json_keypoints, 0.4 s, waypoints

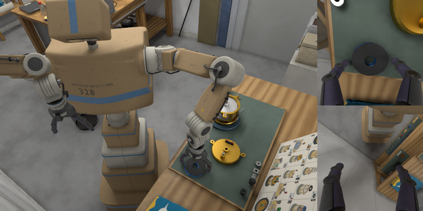R 265 -101 286, 0 0 -100, 0 100 0, 126, tips 0 -74 146, 0 74 147. L 321 381 35, 0 0 -100, 41 91 0, 105, tips 0 61 146, 0 -60 147. Base. Camera 824 284 999, -68 -5 -74, 2 100 -8
{"right": {"points": [265.6, -100.8, 405.7, 265.3, -174.0, 285.8, 265.3, -27.9, 285.6], "thumb": [0.0, -74.4, 146.1], "index": [0.0, 73.6, 146.7]}, "left": {"points": [321.1, 381.1, 155.1, 346.6, 437.8, 34.9, 295.1, 323.8, 35.3], "thumb": [0.0, 61.3, 146.2], "index": [0.0, -60.4, 146.9]}, "base": [0.0, 0.0, 0.000]}

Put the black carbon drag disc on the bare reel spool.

{"right": {"points": [265.5, -101.1, 405.7, 265.2, -174.1, 285.7, 265.3, -28.0, 285.7]}, "left": {"points": [320.8, 381.1, 155.5, 341.4, 426.4, 35.4, 300.2, 335.1, 35.6], "thumb": [0.0, 48.3, 146.2], "index": [0.0, -47.8, 146.9]}}
